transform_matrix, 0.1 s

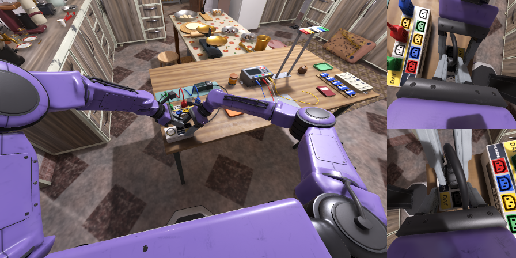R 527 -51 47, -9 69 -72, 99 12 0, 64. L 534 -27 93, 7 -61 -79, -99 -12 0, 22. Camera 118 -14 613, 57 -11 -81, -19 -98 0
right matrix: -0.088 0.992 -0.085 0.527 0.716 0.123 0.687 -0.051 0.693 0.000 -0.721 0.047; gripper: 0.064
left matrix: 0.097 -0.993 0.073 0.534 -0.781 -0.121 -0.612 -0.027 0.617 0.002 -0.787 0.093; gripper: 0.022

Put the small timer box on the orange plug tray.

right matrix: -0.086 0.992 -0.088 0.526 0.725 0.123 0.677 -0.051 0.683 -0.006 -0.730 0.039; gripper: 0.054
left matrix: 0.098 -0.993 0.071 0.536 -0.781 -0.121 -0.613 -0.028 0.617 0.005 -0.787 0.094; gripper: 0.000
